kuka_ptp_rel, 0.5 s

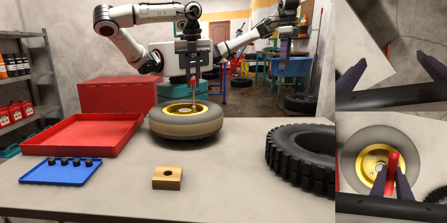R joints 140 48 -114 117 125 -91 107, 352 -204 1046, 0 0 -100, 71 71 0, 21. L joints 121 44 -97 87 -68 105 -114, 470 250 1078, 0 0 -100, -34 94 0, 128. Torso joints 303. Base. Camera 973 -776 1197, -78 55 -29, 59 80 -6

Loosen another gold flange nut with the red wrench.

R: PTP_REL {A1 2.84, A2 -0.95, A3 -2.54, A4 -0.77, A5 1.76, A6 0.68, A7 8.17}
R: GRIP(0.0)
